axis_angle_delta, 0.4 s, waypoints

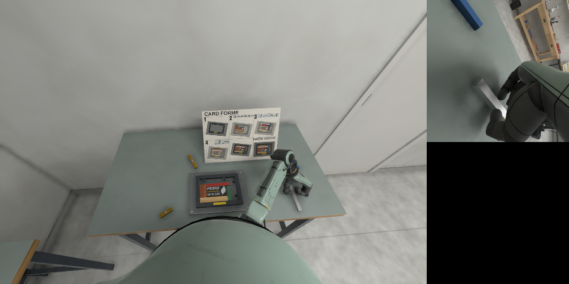R 506 -329 8, -43 -1 -90, 25 -96 -11, 11, tips 22 35 129, 23 78 131, 8 52 90, -13 48 80. Base. Head 10 50. Camera 106 13 826, 63 11 -77, 17 -99 0

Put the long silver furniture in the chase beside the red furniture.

position: 0.0 0.0 0.0; gripper: 0.3; thumb: 0.0 0.5 0.0; index: 0.1 -0.7 0.0; middle: 0.0 0.0 0.0; ring: 0.0 0.0 0.0
base: 0.0 0.0 0.0
